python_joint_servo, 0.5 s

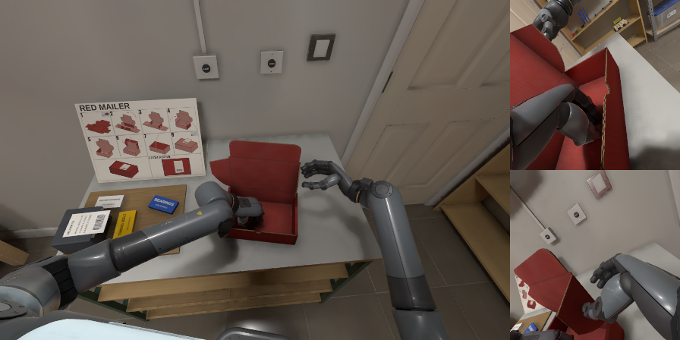R joints 6 13 -4 98 73 -53 16, 576 -82 969, -4 94 -34, 100 4 0, 40, tips 17 19 123, 26 75 124, 6 75 124, -15 75 121. L joints 15 41 -50 105 44 -45 -11, 471 76 819, 1 0 -100, -50 86 -1, 10, tips 17 -33 123, 25 -59 125, 6 -60 125, -14 -60 121. Torso joints 765. Base. Head 9 50. Camera 122 11 1516, 64 10 -76, 15 -99 0
right.servo_j([0.097, 0.219, -0.075, 1.707, 1.271, -0.931, 0.282])
right.gripper.move(0.040)
right.move_thumb(0.017, 0.019, 0.123)
right.move_index(0.026, 0.075, 0.124)
right.move_middle(0.006, 0.075, 0.124)
right.move_ring(-0.015, 0.075, 0.121)
left.servo_j([0.263, 0.708, -0.878, 1.830, 0.760, -0.790, -0.193])
left.gripper.move(0.010)
left.move_thumb(0.017, -0.033, 0.123)
left.move_index(0.025, -0.059, 0.125)
left.move_middle(0.006, -0.060, 0.125)
left.move_ring(-0.014, -0.060, 0.121)
torso.move(0.765)
base.move(0.000, 0.000, 0.000)
head.move(0.149, 0.871)

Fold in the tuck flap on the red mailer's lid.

right.servo_j([0.114, 0.289, -0.146, 1.958, 0.936, -1.039, 0.585])
right.gripper.move(0.043)
right.move_thumb(0.017, 0.017, 0.123)
right.move_index(0.026, 0.078, 0.124)
right.move_middle(0.006, 0.076, 0.125)
left.servo_j([0.258, 0.696, -0.891, 1.787, 0.770, -0.762, -0.216])
left.gripper.move(0.014)
left.move_thumb(0.018, -0.030, 0.125)
left.move_index(0.025, -0.061, 0.125)
left.move_middle(0.006, -0.060, 0.124)
head.move(0.147, 0.871)
